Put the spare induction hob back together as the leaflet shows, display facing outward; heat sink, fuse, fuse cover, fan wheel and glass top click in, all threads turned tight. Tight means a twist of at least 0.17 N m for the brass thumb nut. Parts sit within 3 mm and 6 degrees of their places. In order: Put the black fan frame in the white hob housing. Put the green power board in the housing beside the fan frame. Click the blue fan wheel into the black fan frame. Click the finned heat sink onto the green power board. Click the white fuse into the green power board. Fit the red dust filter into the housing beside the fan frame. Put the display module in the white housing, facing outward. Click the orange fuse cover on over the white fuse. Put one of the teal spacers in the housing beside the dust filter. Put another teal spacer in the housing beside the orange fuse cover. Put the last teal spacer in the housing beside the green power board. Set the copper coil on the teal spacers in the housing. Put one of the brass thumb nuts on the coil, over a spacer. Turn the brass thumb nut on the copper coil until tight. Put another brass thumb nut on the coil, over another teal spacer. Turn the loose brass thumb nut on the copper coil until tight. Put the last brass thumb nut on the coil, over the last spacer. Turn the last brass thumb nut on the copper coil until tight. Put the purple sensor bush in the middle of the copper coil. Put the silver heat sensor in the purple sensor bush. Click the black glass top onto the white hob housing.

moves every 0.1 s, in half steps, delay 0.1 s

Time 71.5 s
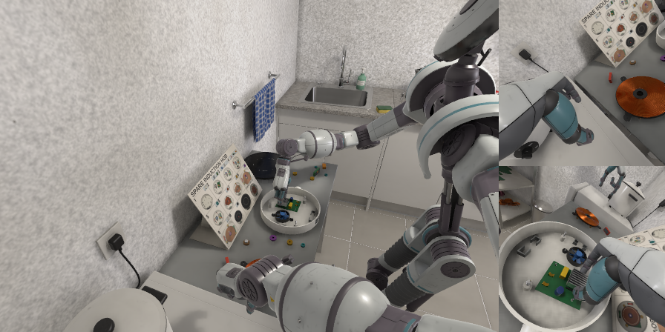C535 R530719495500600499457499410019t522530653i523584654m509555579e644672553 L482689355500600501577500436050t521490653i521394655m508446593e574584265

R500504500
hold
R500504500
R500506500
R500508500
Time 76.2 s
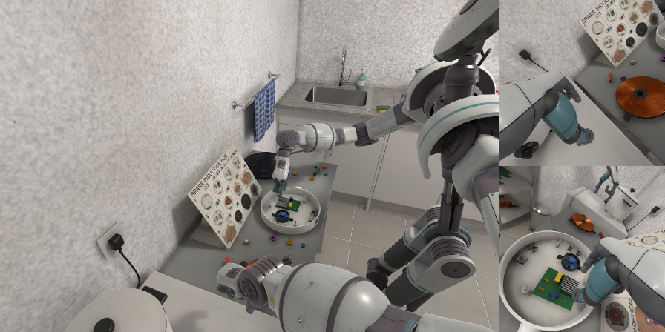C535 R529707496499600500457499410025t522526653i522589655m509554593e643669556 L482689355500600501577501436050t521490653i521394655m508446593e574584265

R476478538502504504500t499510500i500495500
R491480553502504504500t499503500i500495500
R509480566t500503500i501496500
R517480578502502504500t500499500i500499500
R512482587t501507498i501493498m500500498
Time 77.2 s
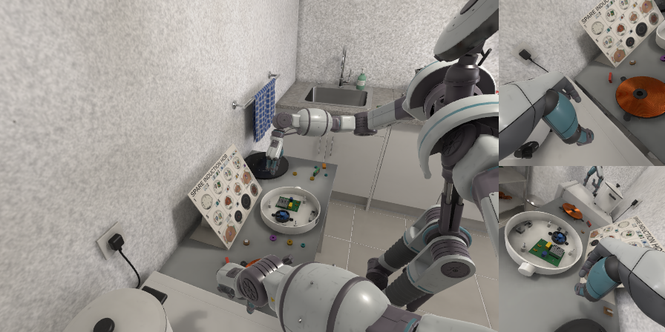C535 R522700531495600501453499412002t522541652i524573653m508554591e645659565 L482689355500600501577500436050t521490653i521394655m508446593e574584265

R421524572t500506499i501495499m500500498
R419528567t500498501i500502501m499500501
R414530562t499497501i499505501
R412532557504502503500m500500502
R412532552
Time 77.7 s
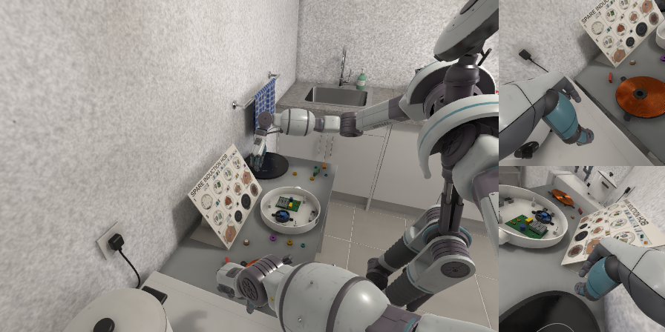C535 R501706549495600501453498412006t521539653i524577654m508554593e625657560 L482689355500600501577500436050t521490653i521394655m508446593e574584265

R420530546t500499500
R431526541
R450520530
R466512518
R484504508
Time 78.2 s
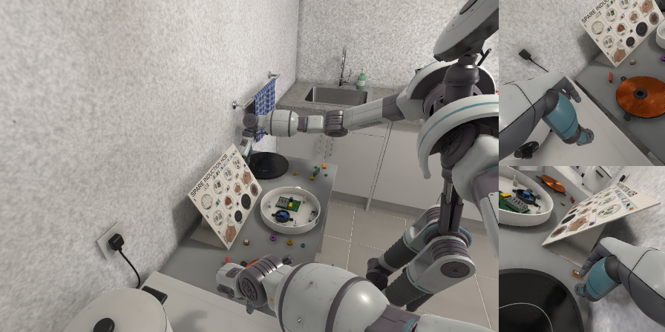C535 R484713560494600501452498412008t521538653i523578655m509554593e603651552 L481689355500600501577500436050t521490653i521394655m508446593e574584265

R495500503
hold
hold
hold
hold
hold
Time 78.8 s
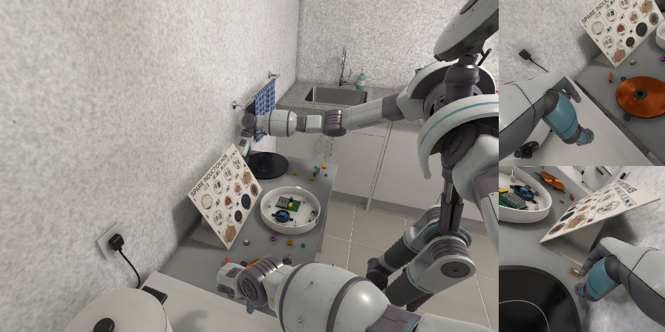C535 R483713560494600502452499412008t521538653i523578655m509554593e600650551 L482689355500600501577500436050t521490653i521394655m508446593e574584265

R491504486502500499500
R483510473
R478516462
R479520464500502500500
R480530467
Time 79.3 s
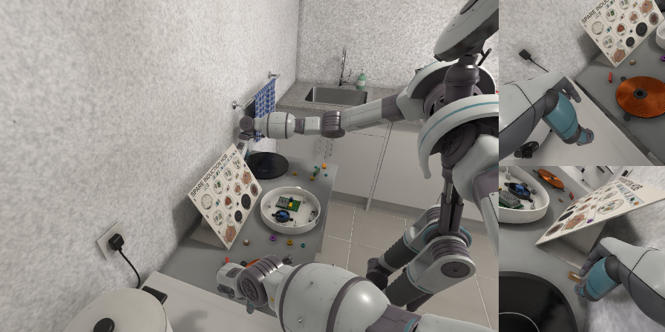C535 R480715555494600503452500412008t521538653i523578655m509554593e598650548 L482689355500600501577500436050t521490653i521394655m508446593e574584265

R485536478
R491536486
R494530492
R496522495
R496514495
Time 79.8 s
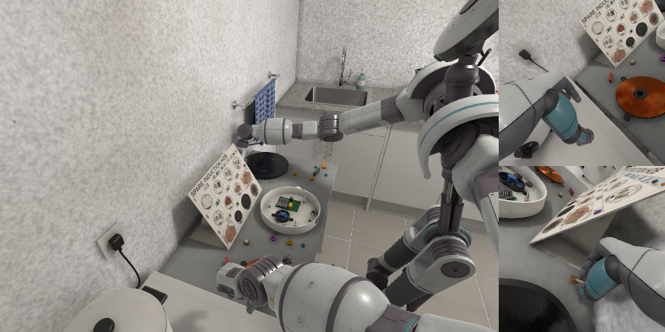C535 R477724550494600502451499413008t521538653i523578655m509554593e594652543 L482689355500600501577500436050t521490653i521394655m508446593e574584265

R496506497
hold
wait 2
Rt500503500i500498500
Rt500504500i500496500
Rt500504500
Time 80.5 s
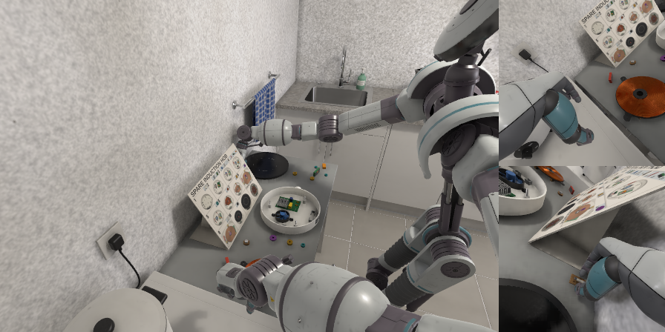C535 R476725550494600503451499413006t521539653i524577655m509554593e593652542 L482689355500600501577500436050t521490653i521394655m508446593e574584265

Rt500504500i500496500
Rt500504500i500496500
Rt500504500i500496500
Rt500504500i500496500
Rt500504500i501496500
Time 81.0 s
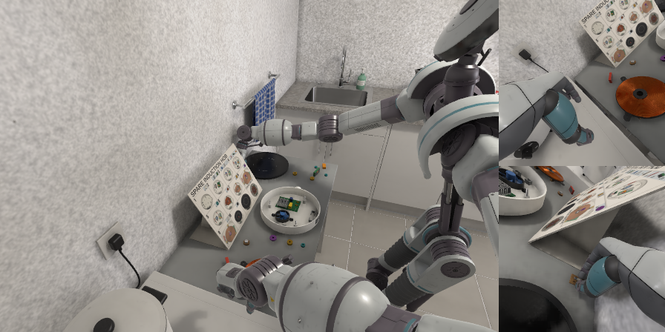C535 R476725550494600503451499413000t521545653i524571655m509554593e593652542 L482689355500600501577500436050t521490653i521394655m508446593e574584265

Rt500504500i501495500
Rt500501499i500498499
Rt501505498i501495498m500500497
Rt501506497i501494497m500499496
Rt501507498i501494498m500500496
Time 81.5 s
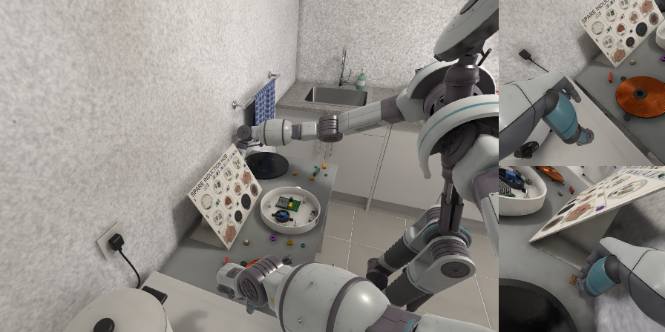C535 R476725550494600503451499413000t521547653i525569655m509554591e593652542 L482689355500600501577500436050t521490653i521394655m508446593e574584265

Rm500500496
Rm500500496
Rm500500496
hold
Rm500500496
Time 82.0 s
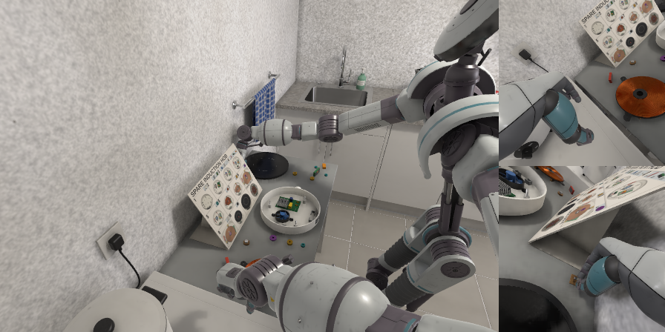C535 R476725550494600503451499413000t522547653i525568655m509554585e593652542 L482689355500600501577500436050t521490653i521394655m508446593e574584265

R500498500
R500496500m500500496
R500496500
R500496500m500501498
R500494500
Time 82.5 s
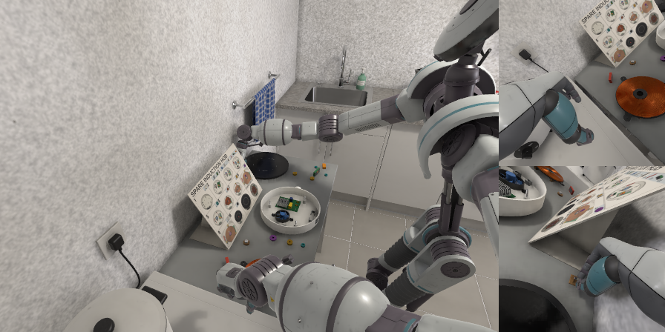C535 R476724550494600503451499413000t522547653i525568655m509554580e593652542 L482689355500600501577501436050t521490653i521394655m508446593e574584265

R500492500
R500488500
R503478501
R505464506e516492521
R516456515501500502500e528492531
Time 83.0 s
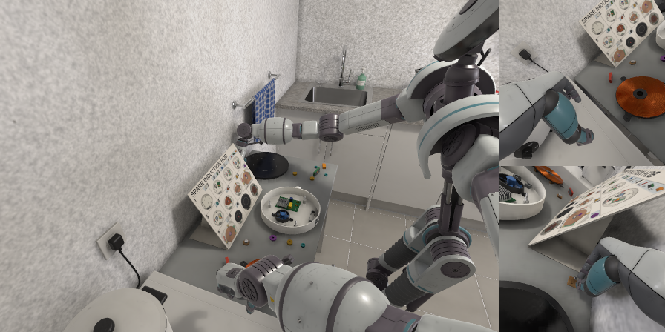C535 R476721550494600503451499413000t522547653i525568655m509555579e594652543 L482689355500600501577501436050t521490653i521394655m508446593e574584265

R526454523501502502500
R539458522499504503500
R549464519497504504500
R559466503496504502500
R564466481495504498500
